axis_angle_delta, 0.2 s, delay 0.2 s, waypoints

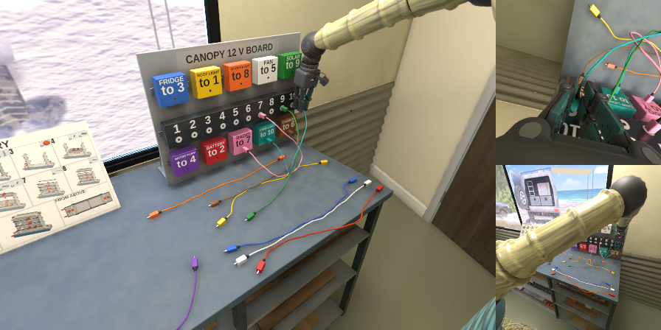R 857 -657 1058, 17 -3 -99, 12 99 -1, 14. Camera 230 162 1439, 64 -54 -55, -66 -75 -3

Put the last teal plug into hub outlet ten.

position: 1.7 -0.4 0.0; rotation: -0.08 -0.97 -0.24 1.6; gripper: 0.0
